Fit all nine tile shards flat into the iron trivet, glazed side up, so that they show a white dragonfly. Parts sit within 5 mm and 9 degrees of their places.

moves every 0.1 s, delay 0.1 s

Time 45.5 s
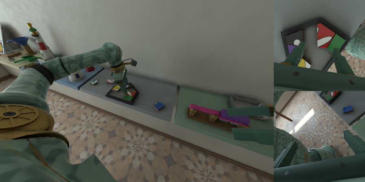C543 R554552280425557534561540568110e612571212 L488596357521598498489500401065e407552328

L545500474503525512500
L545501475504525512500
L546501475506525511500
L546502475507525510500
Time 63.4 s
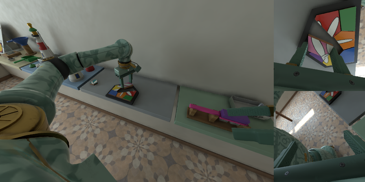C543 R554552280425556534561540568110e612571212 L486598368500600500420500440053e421550335

L506504495500515499500
hold
L500500499500502500500
hold
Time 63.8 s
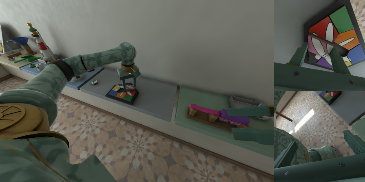C543 R554552280425556534561540568110e612571212 L490600366501600500407501464053e423552336

hold
L500501500
L500502500
L500504499
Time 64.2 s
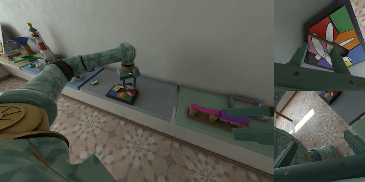C543 R554552280425556534561540568110e612571212 L490600366501600500406501465053e423552336

L499504499
L499505500
L499506500
L500506499
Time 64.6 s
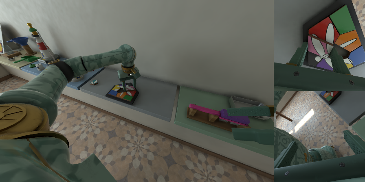C543 R554552280425556534561540568110e612571212 L490603366501600500406501465053e423553335

L501504499
L501502500
L500501500
L500501500
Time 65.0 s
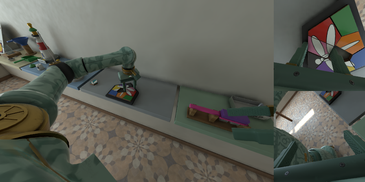C543 R554552280425556534561540569110e612571212 L490605366501600500407501465053e423554335

hold
hold
L500501500500500501510
L500501500500500501506
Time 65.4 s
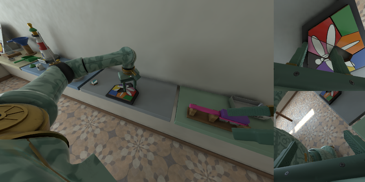C543 R554552280425556534561540568110e612571212 L490605366501600500406501465063e423554335

hold
hold
L500498500
L500493500
L496488500
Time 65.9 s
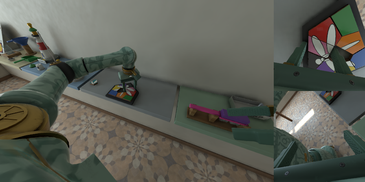C543 R554552280425556534561540568110e612571211 L490604366500600500406500465059e424554335

L489485502
L477485506500500500507
L463487511
L452491515
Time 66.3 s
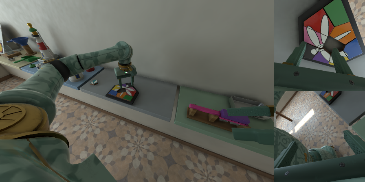C543 R554552280425556534561540569110e611571212 L483599368500600500406500465066e420551335

L445494516
L443497517500499500500
L442499517
L442500517
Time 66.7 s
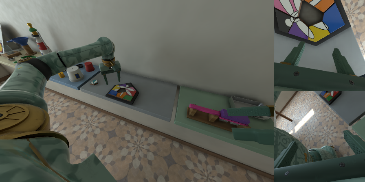C543 R555552280425556534561540569110e612571212 L457597376501600500407501464066e404546326

L442501517
L444502517500499500500
L447504516
L457505513
